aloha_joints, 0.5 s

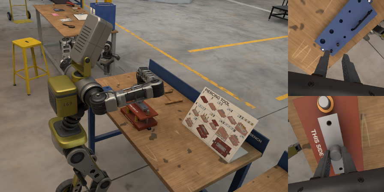R joints 102 16 -103 92 -79 80 -17, 438 -21 151, 0 0 -100, 100 0 0, 24. L joints 121 77 -114 113 -81 93 -25, 375 359 192, 0 0 -100, -87 -50 0, 29. Torso joints 414. Base. Camera -392 -1165 1032, 51 69 -51, 83 -55 10
[2.110, 1.344, -1.996, 1.974, -1.422, 1.616, -0.442, 0.26, 1.785, 0.286, -1.802, 1.603, -1.370, 1.396, -0.298, 0.22, 0.414, 0.000, 0.000, 0.000]

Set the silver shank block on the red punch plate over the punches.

[2.110, 1.345, -1.996, 1.975, -1.423, 1.616, -0.442, 0.26, 1.767, 0.295, -1.808, 1.606, -1.381, 1.376, -0.294, 0.00, 0.414, 0.000, 0.000, 0.000]
